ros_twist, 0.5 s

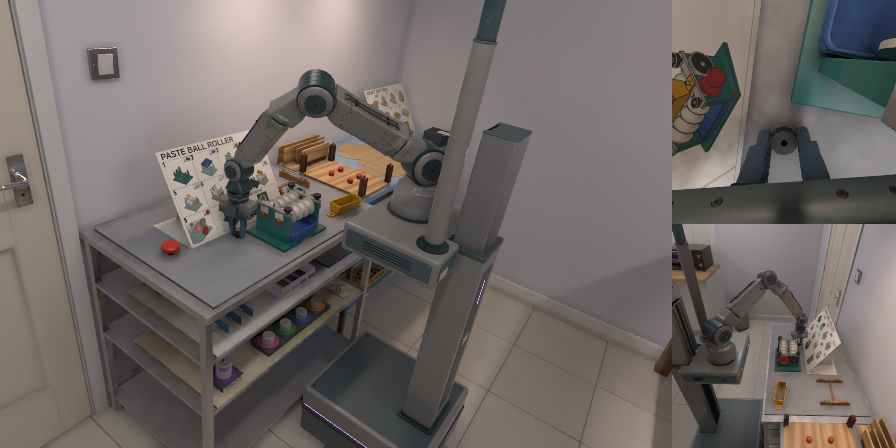R 510 300 29, 0 0 -100, -96 -27 0, 24. Base. Camera -427 1211 804, 47 -74 -48, -80 -58 12

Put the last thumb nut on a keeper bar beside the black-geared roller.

twist: {linear: {x: 0.001, y: 0.001, z: 0.057}, angular: {x: 0.00, y: 0.00, z: 0.00}}
gripper: {position: 0.001}
cmd_vel: {linear: {x: 0.000, y: 0.000}, angular: {z: 0.000}}
